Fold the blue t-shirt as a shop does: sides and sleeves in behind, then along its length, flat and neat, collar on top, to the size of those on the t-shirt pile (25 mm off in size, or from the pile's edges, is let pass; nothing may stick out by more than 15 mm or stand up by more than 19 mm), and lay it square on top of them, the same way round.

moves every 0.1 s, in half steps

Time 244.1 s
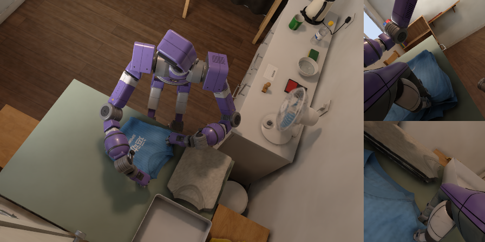C565 R518901336501600500590499457010t516521624i520544623m504548624r487547622e471858413 L555897393479598506594521474000t515460625i521449626m505449626r487453621e640877426

Rt503541485i498483490m501491495
R502510501t504538485i498483491m501491496
Rm501491496
Rt504537485
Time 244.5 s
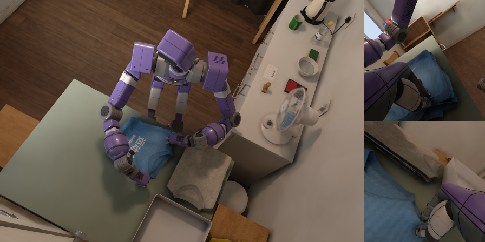C565 R518901336501600500590499457004t516526624i521545624m504545624r487547622e471858413 L555897393479598506594521474000t516460625i521449626m505449626r487453621e640877426

Rt504538485
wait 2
Rt504539484
R502506501 L500498500
R502500501 L500494500
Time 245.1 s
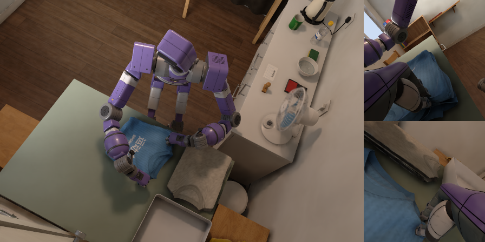C565 R518901336501600500590499457003t516527624i521546624m503545624r487547622e470858413 L555897394479598506594521474000t516460625i521449626m505449626r487453621e640877426

R502496501 L498490499
R499490502 L498490499
R498486501500500500500 L498490501
R498484501 L499490502
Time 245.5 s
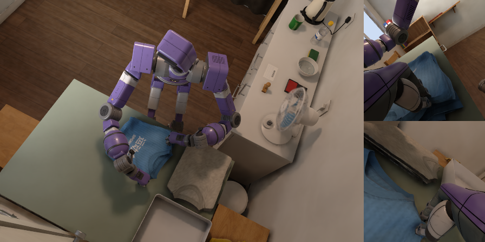C565 R518898337501600500590499457003t516528624i521546624m503545624r487547622e470858413 L555895394479598506594521474000t516460625i521449626m505449626r487453621e640877425

R498480501 L498484501498502499500
R495472503499500498500 L493476502499502498500
R491466502497500495500 L488470505
R491464504497500495500 L488470505501502498500
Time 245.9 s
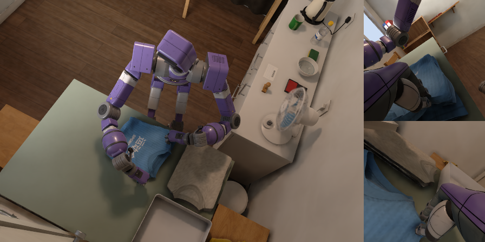C565 R516893337503600498590496457003t516528624i521547624m503545624r487547622e468857414 L553890394480598505594520473000t516460625i521449626m505449626r487453621e639876423

R491464504499500496500 L488468505501504498500
R491464504499500496500 L488468505499504498500
R493464504499500496500 L488468505499502498500
R493464504499500496500 L490468506501502498500
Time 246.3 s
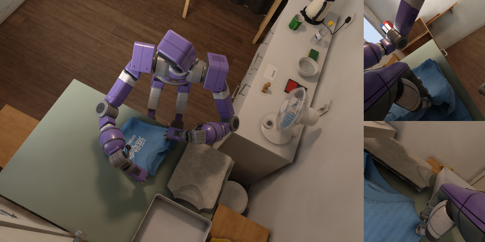C565 R515885338506600497590493457002t516528624i521547624m503545624r487547622e465855414 L551883395482598505594518471000t516460625i521449626m505449626r487453621e636874418

R493472502499500496500 L493476504501502498500
R496486501 L495488503
hold
hold
hold
